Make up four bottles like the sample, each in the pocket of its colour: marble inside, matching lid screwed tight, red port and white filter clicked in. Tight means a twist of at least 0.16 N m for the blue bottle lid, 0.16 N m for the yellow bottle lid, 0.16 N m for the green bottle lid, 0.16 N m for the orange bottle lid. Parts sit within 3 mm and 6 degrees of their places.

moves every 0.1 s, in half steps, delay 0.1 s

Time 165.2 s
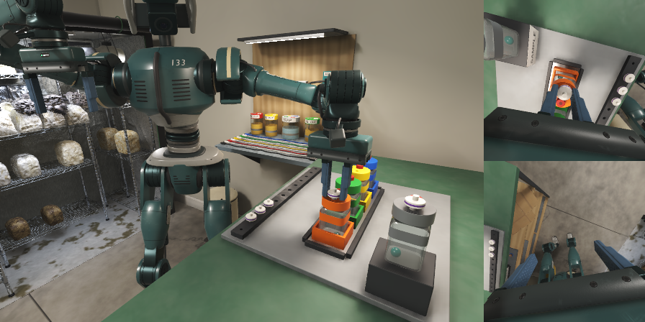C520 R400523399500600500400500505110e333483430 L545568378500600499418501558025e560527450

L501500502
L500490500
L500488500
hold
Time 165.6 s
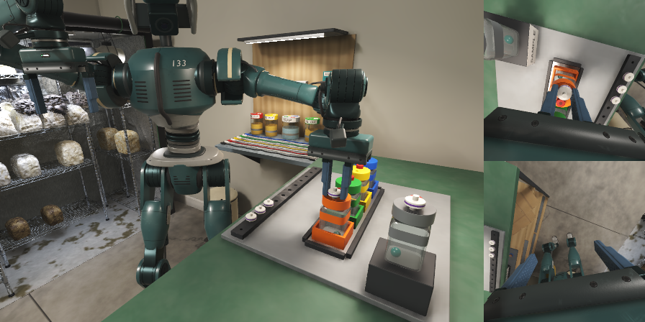C520 R400523399500600500400500505110e333483430 L545566378500600500418500558025e560527450

hold
hold
hold
hold
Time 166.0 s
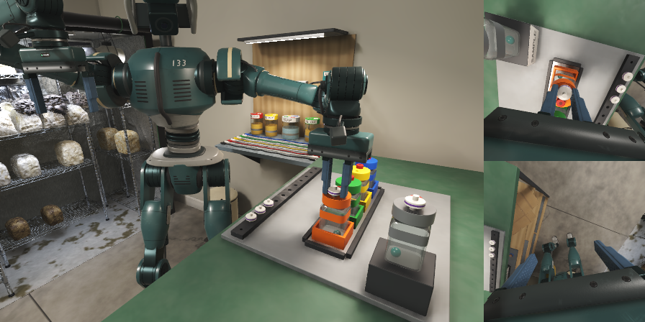C520 R400523399500600500400500505110e333483430 L545566378500600500418500558025e560526450

hold
hold
hold
hold
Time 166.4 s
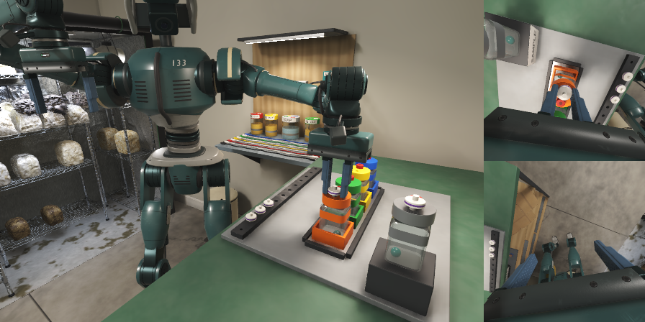C520 R400523399500600500400500505110e333483430 L545566378500600500418500558025e560526450

hold
hold
hold
L501506502
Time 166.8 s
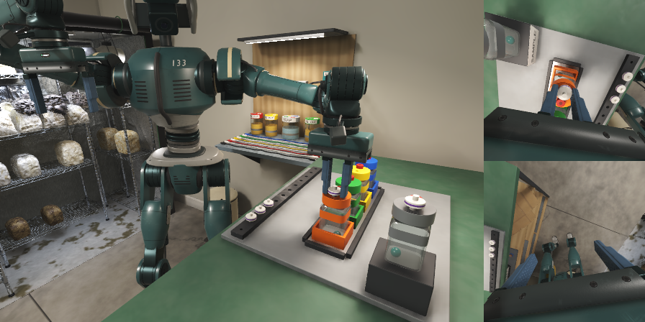C520 R400523399500600500400500505110e333483430 L545566378500600500418500558025e560526450

L499510503500500500513
hold
hold
hold
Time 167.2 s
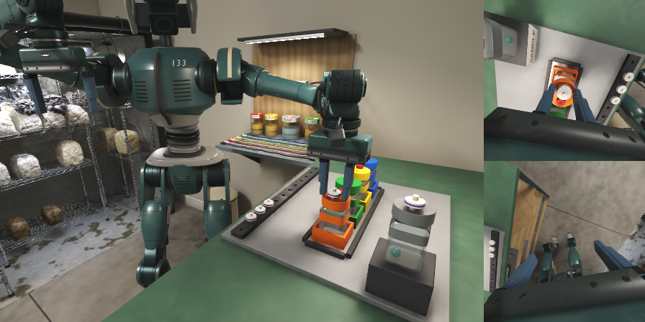C520 R400523399500600500400500505110e333483430 L545568378500600500418500558038e560527450

L500498500500500500503
L500484500
L494466502
L480454508
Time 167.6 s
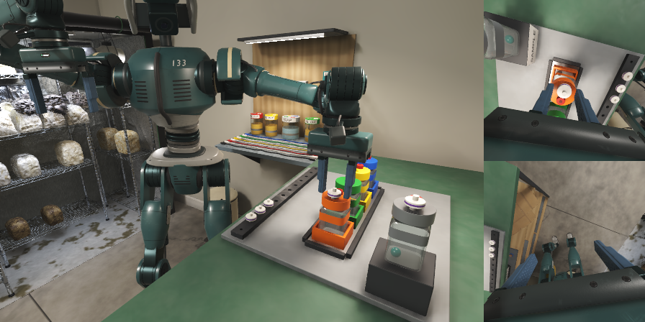C520 R400523399500600500400499505110e333483430 L544564378500600500418500558041e560526450

L461456515
L436484527
L417516535
L408544540
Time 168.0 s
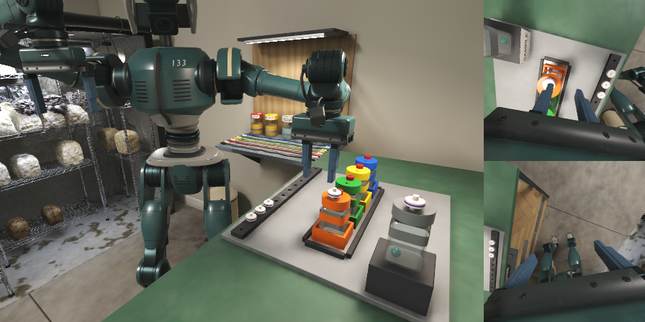C520 R400523399500600500400499505110e333483430 L532561383500600499418500558041e560526450

L408556540
L409568538501502502500
L413572536
L421574533
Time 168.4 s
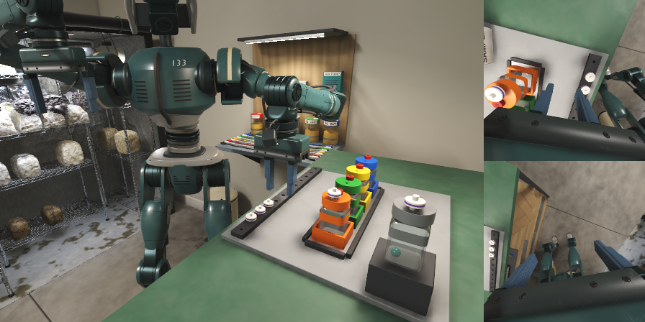C520 R400523399500600500400499505110e333483430 L514574391500600500419500558041e559532450

L431570531
L449556522
L466540513
L485522506
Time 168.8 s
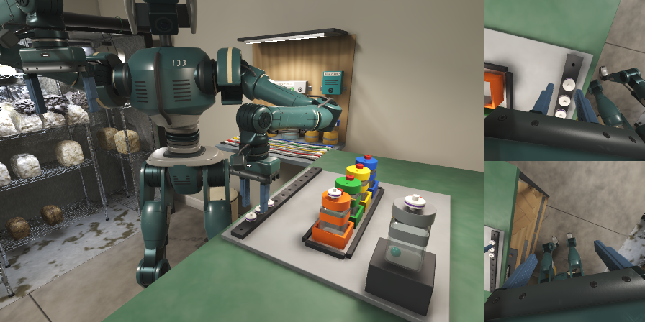C520 R400523399500600500400500505110e333483430 L502586396500600500419500558041e556538449

hold
hold
hold
L500514500
L498528501
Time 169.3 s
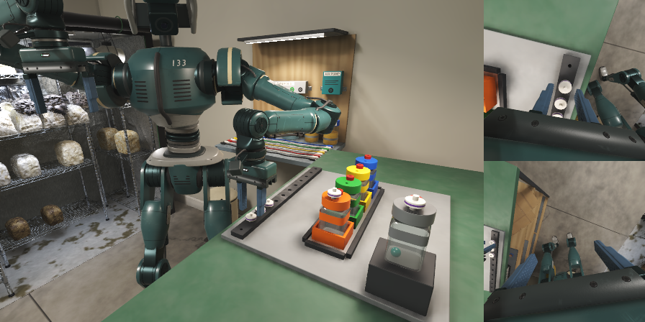C520 R400523399500600500400500505110e333483430 L502588396500600500419500558041e555539449

L498530501
L500520500
L500510500
L500504500500500500475
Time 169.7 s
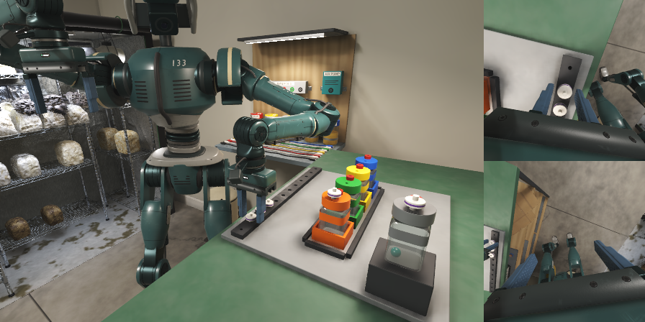C520 R400523399500600500400500505110e333483430 L502592397500600500419500559041e555540449

L500502500
hold
hold
hold
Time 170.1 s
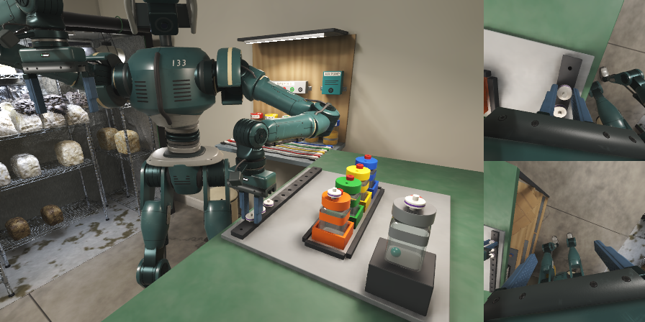C520 R400523399500600500400500505110e333483430 L502592397500600500419500559026e555540449

hold
L500496500
L502482499
L508462499
L530442499
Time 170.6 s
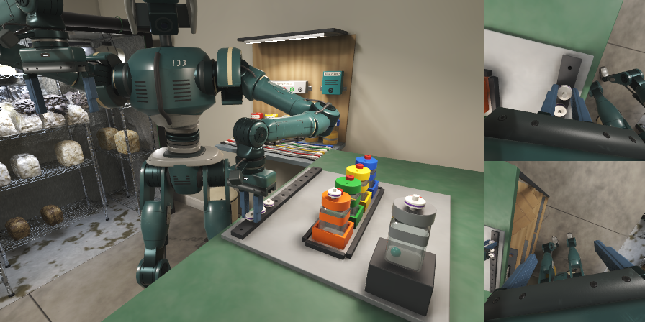C520 R400523399500600500400500505110e333483430 L502589396500600500419500559025e556539449

L556430500
L582430500
L597436501
L605444500
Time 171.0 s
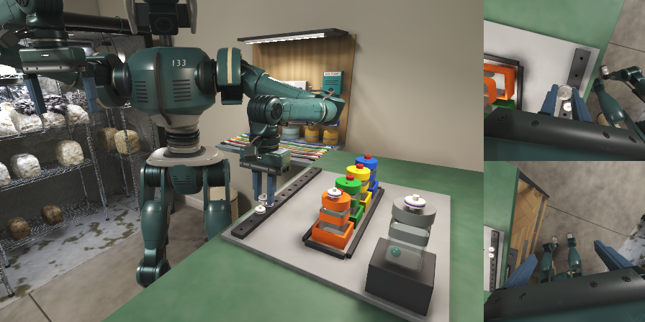C520 R400523399500600500400500505110e333483430 L515576396500600500419500558025e562529456

L609450498
L611456499
L611460499
L608468501
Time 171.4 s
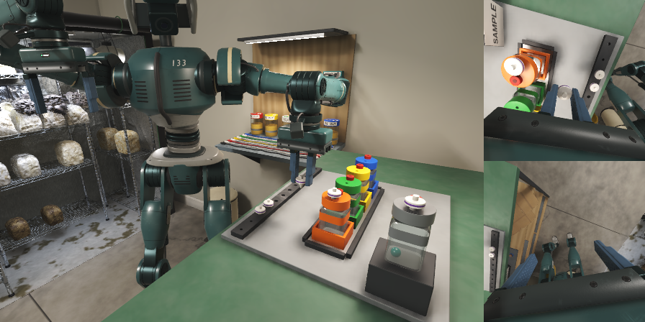C520 R400523399500600500400500505110e333483430 L540565396499600500419499558025e567518466

L599474500501500497500
L577486500
L551496499
L528502500
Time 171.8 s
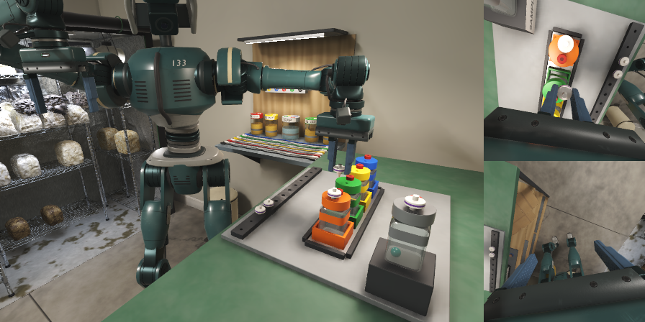C520 R400523399500600500400500505110e333483430 L556561396500600500419499559025e569514470

hold
hold
hold
hold
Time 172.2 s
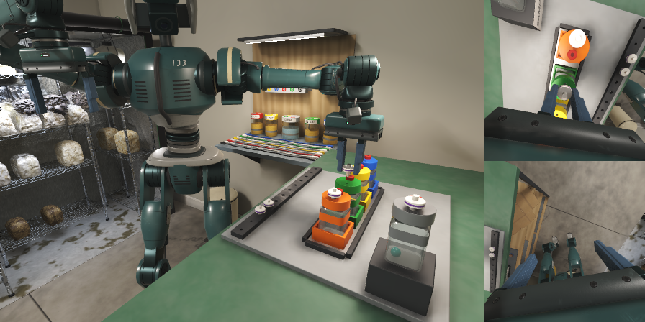C520 R400523399500600500400500505110e333483430 L558561396500600500419500558025e569514470

L498512501
L498522501
L501524502
L500522500
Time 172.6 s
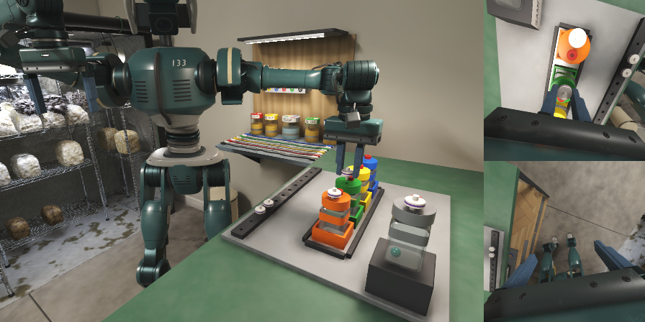C520 R400523399500600500400500505110e333483430 L558565396500600500419500558025e569514470

L500526500
L500530500
L500530500
L500540500
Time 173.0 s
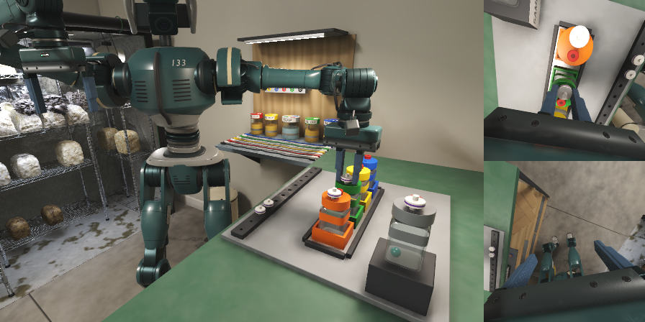C520 R400523399500600500400500505110e333483430 L558567396500600499419501558025e569514471

L500542500
hold
L501528502
L501512502
L501500502
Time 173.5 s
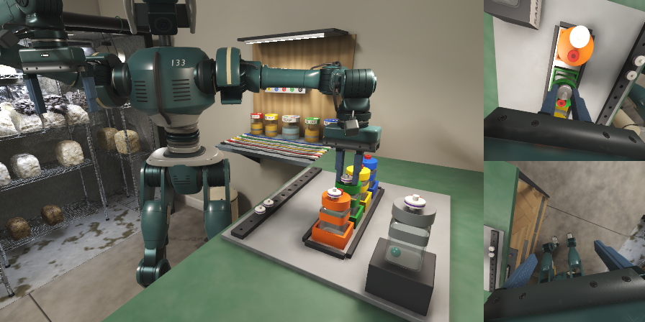C520 R400523399500600500400500505110e333483430 L558568396500600499419501558025e569514471

L498490501
L498488501
hold
hold
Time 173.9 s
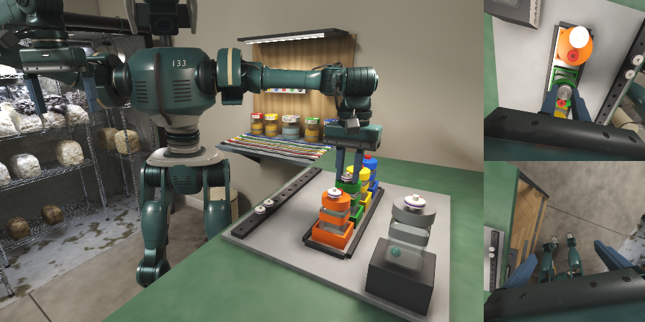C520 R400523399500600500400500505110e333483430 L558566396500600500419500558025e569514470

L501498502
hold
L500504500
L502508499500500500513
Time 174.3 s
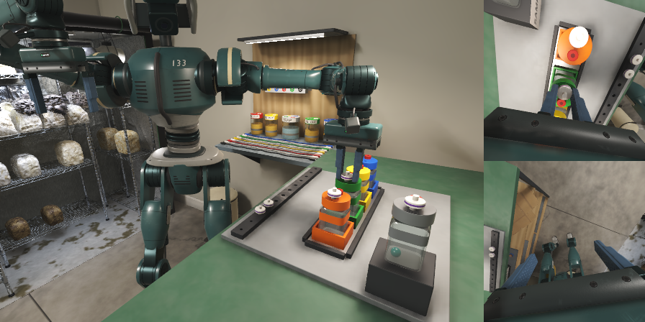C520 R400523399500600500400500505110e333483430 L558566396500600500419500558025e569514471

L502508499
hold
hold
L498498501500500500503
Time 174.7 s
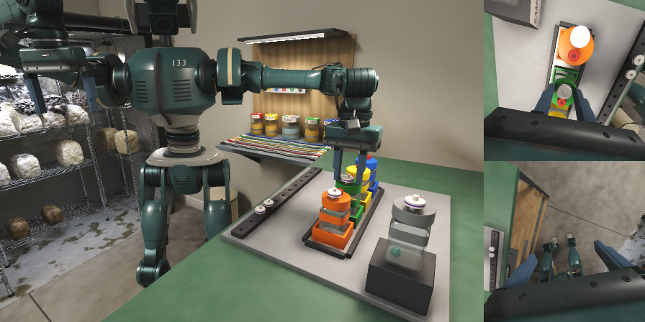C520 R400523399500600500400500505110e333483430 L558567396500600500419500558038e569514471

L498482501
L494462502
L474454506
L452460508
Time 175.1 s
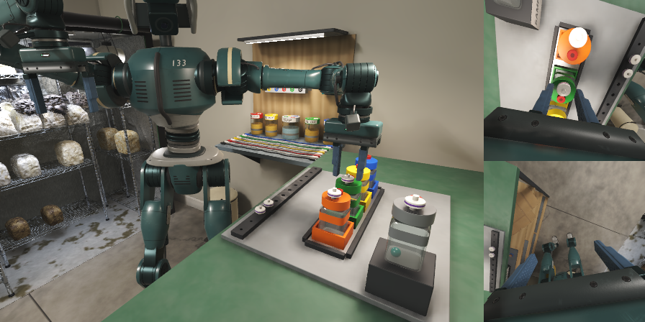C520 R400523399500600500400499505110e333483430 L557562397500600500419500558041e569514470

L423488511
L403518515
L393544518
L393558518
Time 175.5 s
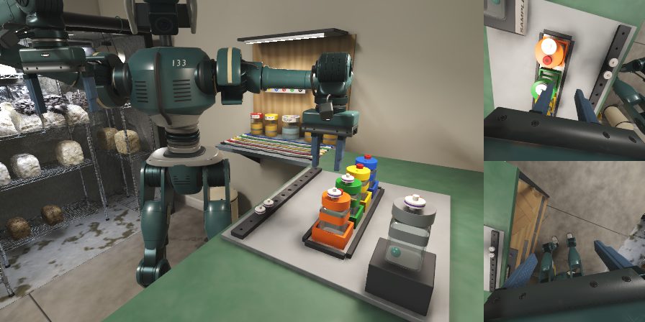C520 R400523399499600500400499505110e333483430 L537563400501600500419501558041e568517468

L398566519
L401572517501500502500
L410572516
L417570513
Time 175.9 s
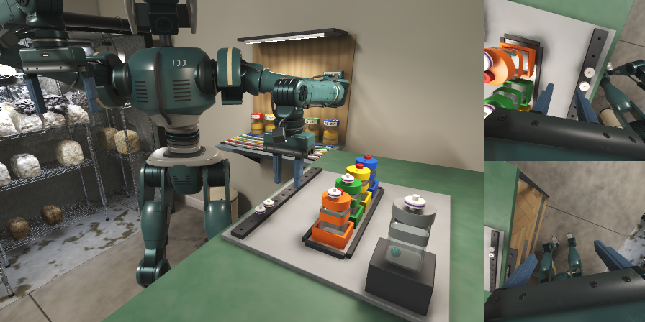C520 R400523399499600500400499505110e333483430 L519576403500600500419500558041e565527461

L440558511
L462542506e490520485
L484522502e495508493
hold
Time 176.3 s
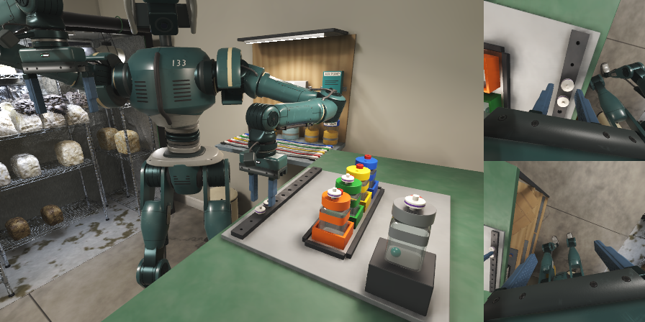C520 R400523399499600500400499505110e333483430 L508587405500600500419500558041e562533457

L500500500
hold
L500502500
L500514500
L501526502
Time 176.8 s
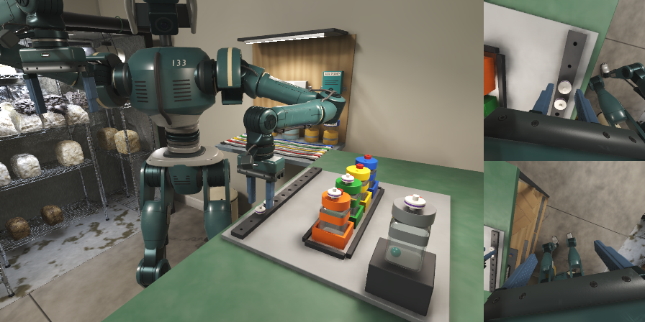C520 R400523399500600500400500505110e333483430 L508587405500600500419500558041e561533457

L501526502
L500520500
hold
L498504501
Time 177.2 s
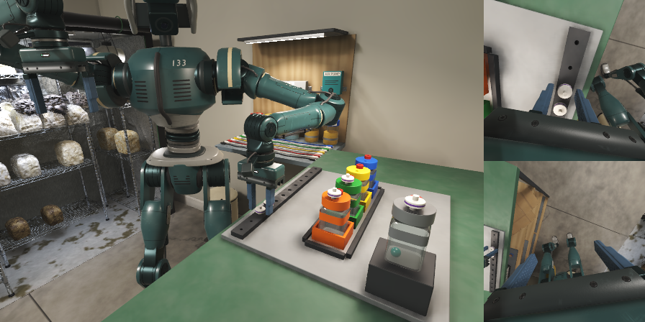C520 R400523399500600500400500505110e333483430 L508592405500600500419500558041e561535458

L498502501
L500502500500500500475
hold
hold
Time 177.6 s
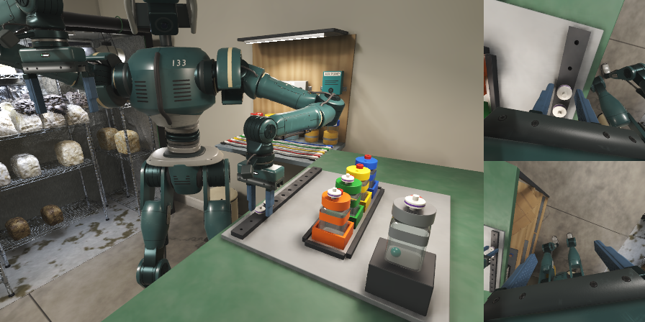C520 R400523399500600500400500505110e333483430 L508592405500600500419500558032e561535458

hold
hold
hold
L500492500
L503478501
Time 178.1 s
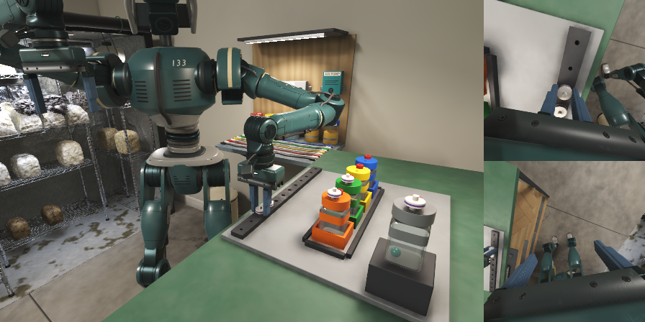C520 R400523399500600500400500505110e333483430 L508592405500600500419500558025e561535458

L516462502
L541452505
L566448510
L585448514
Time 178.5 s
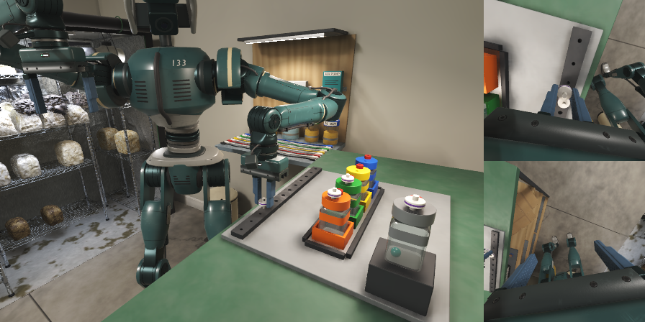C520 R400523399500600500400500505110e333483430 L515583406500600500419500558025e565527462

L596450516
L600452514
L602454514
L603458516
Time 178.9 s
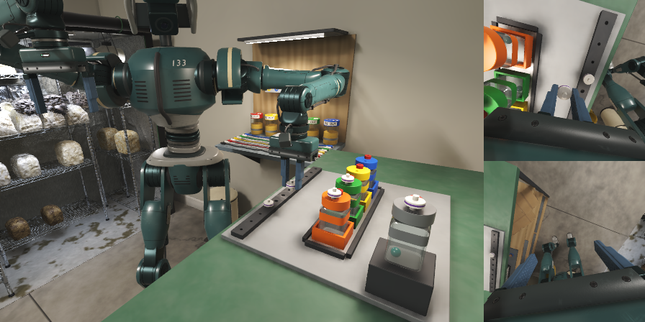C520 R400523399500600500400500505110e333483430 L533573409500600500419500558025e569509476

L604460517
L604462517
L601466516e494462539
L594470515
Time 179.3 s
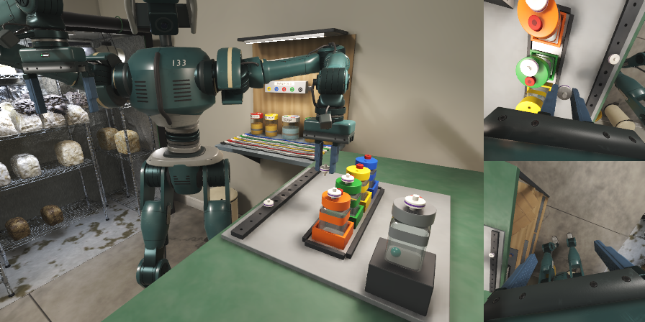C520 R400523399500600500400500505110e333483430 L555565412500600500419500558025e569496486

L579480514
L560490511
L536498505
hold
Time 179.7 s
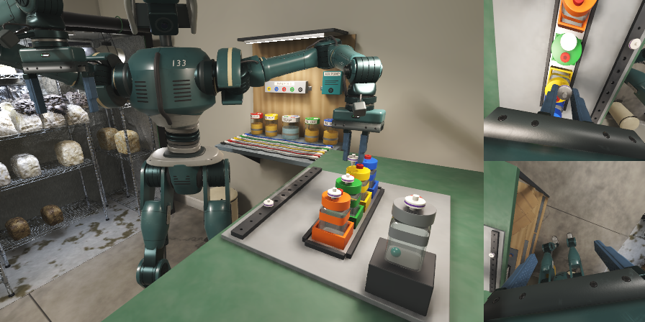C520 R400523399500600500400500505110e333483430 L571561415500600500419500558025e568494489

hold
hold
L500500500
L500502500
L500512500
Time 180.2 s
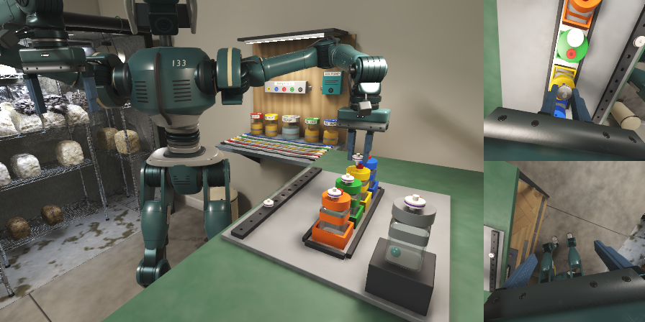C520 R400523399500600500400500505110e333483430 L571561415500600500419500558025e568494489

L500520500
L502524499
L501522497
L502524499
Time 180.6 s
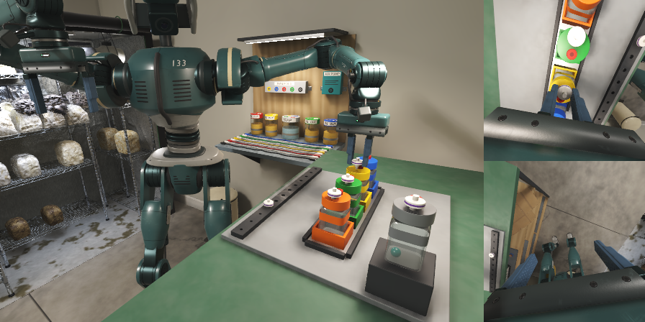C520 R400523399500600500400500505110e333483430 L571566415500600500419500558025e568494488

L500530500
L500532500
L500540500
L500542500
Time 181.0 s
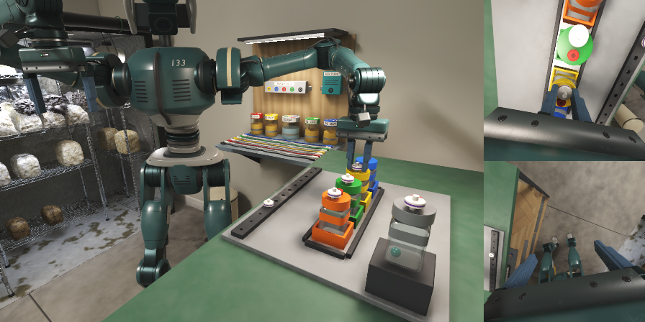C520 R400523399500600500400500505110e333483430 L571567415501600499419501558025e568495487

hold
L501528502
L501512502
L501500502
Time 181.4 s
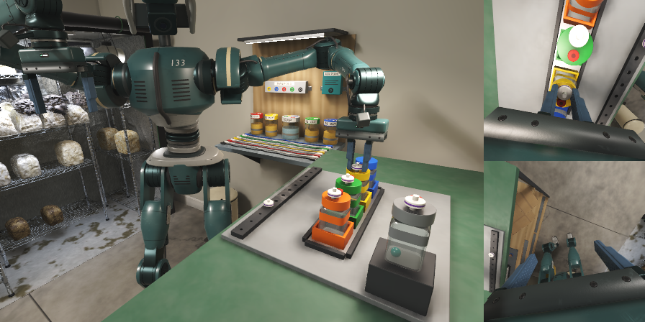C520 R400523399500600500400500505110e333483430 L571567415500600499419501558025e568495488

L499490503
L499488503
hold
hold
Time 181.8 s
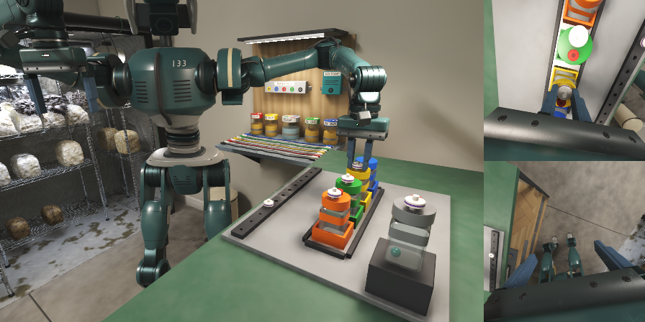C520 R400523399500600500400500505110e333483430 L571566415500600499419501558025e568494488

hold
L500504500
L500510500503500501513
hold
L500504500500500500500
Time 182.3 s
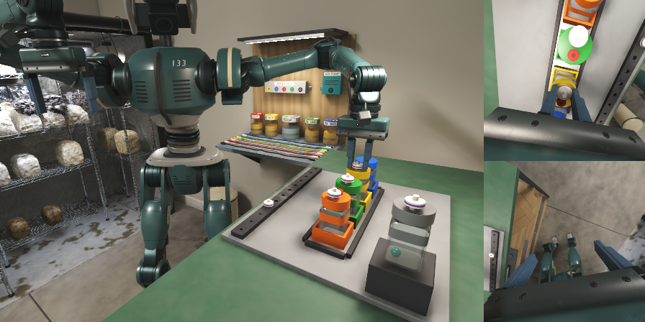C520 R400523399500600500400500505110e333483430 L571567415500600500419500558038e568495488

hold
L500498500500500500503
L500484500
L496468500
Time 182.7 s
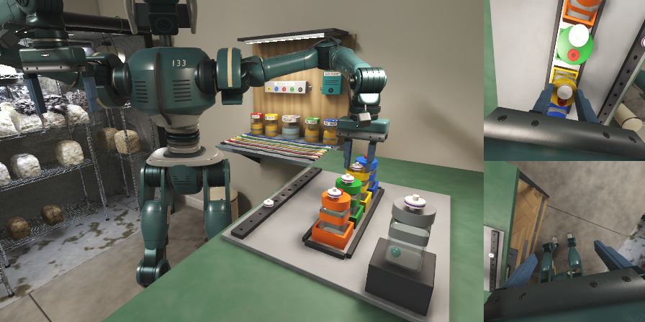C520 R400523399500600500400500505110e333483430 L571567415500600500419500558041e568494488

L480460499
L461466498
L433486498
L409508497
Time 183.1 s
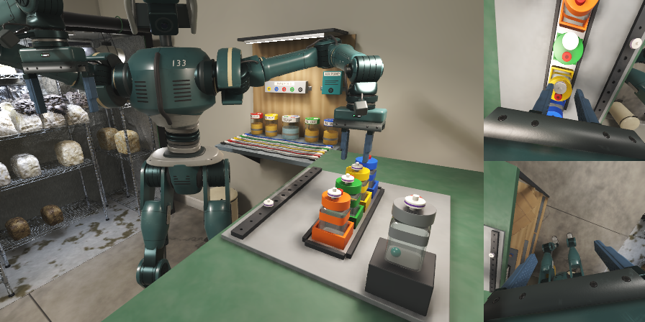C520 R400523399500600500400500505110e333483430 L566560414500600500419500558041e568493489

L396526498
L394538499
L395544496
L398548497
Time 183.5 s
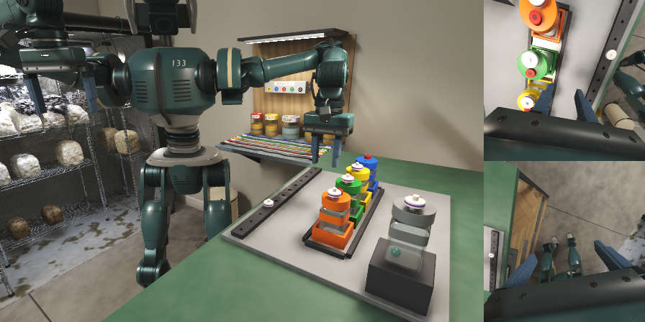C520 R400523399499600500400499505110e333483430 L542567414500600500419500558041e569500483

L400552498
L403558499
L413558498
L426558497
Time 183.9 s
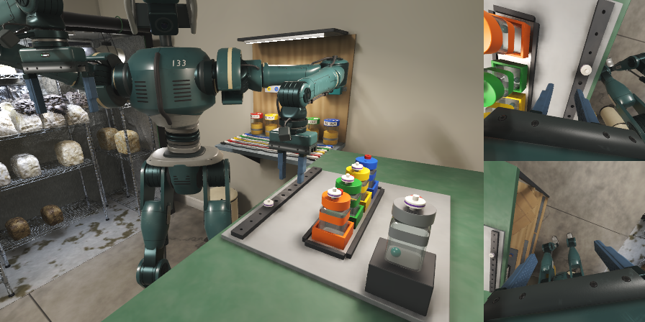C520 R400523399499600500400499505110e333483430 L522578413500600500419500558041e569516471

L448550499
L468538500
L487520501
hold
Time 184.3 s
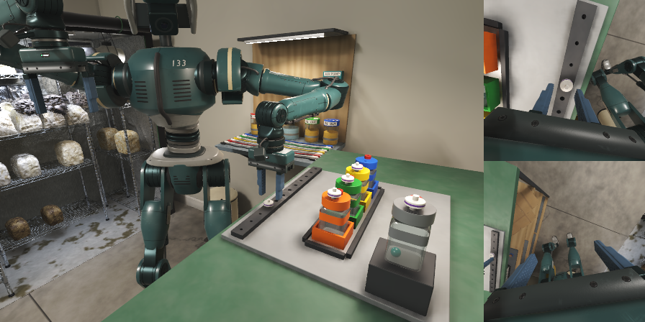C520 R400523399500600500400499505110e333483430 L514586413500600500419500558041e566525466

L500502500
hold
L500502500
L501514502
L501528502
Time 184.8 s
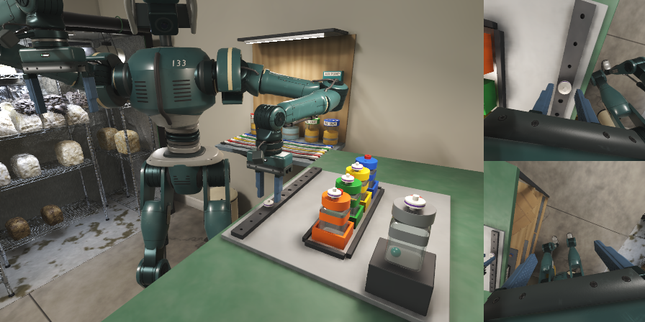C520 R400523399500600500400500505110e333483430 L514588413500600500419500558041e566525467

L500528500e499502498
L500518500
L500508500
L500506500500500500475
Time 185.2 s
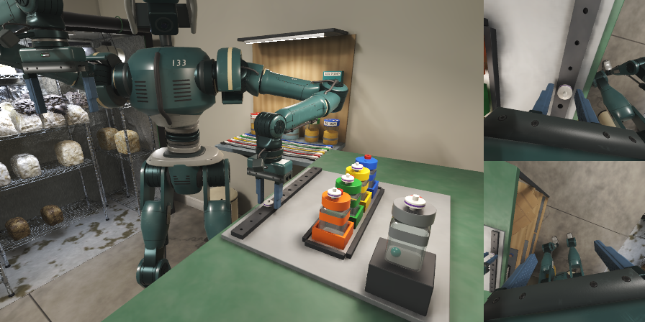C520 R400523399500600500400500505110e333483430 L514592414500600500419500558041e566526466

L500502500
hold
hold
L500500500
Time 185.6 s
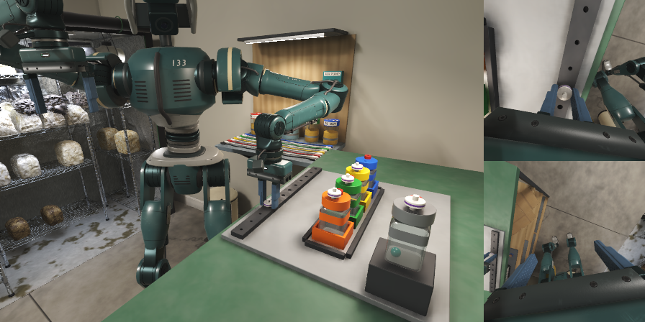C520 R400523399500600500400500505110e333483430 L514592414500600500419500558025e566526466

hold
L500498500
L503482501
L510462503
L533444508
L562434516
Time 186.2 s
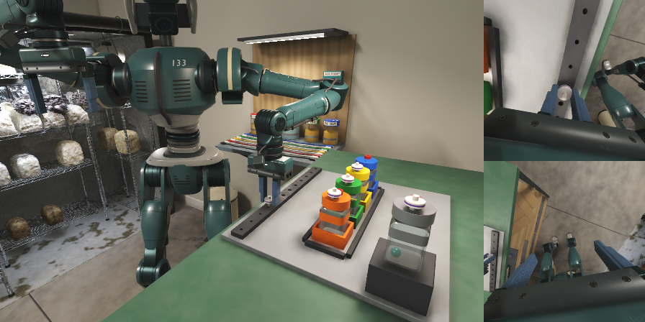C520 R400523399500600500400500505110e333483430 L515587414500600500419500558025e568521469

L587436524
L599444528
L608450529
L609456530e482408574
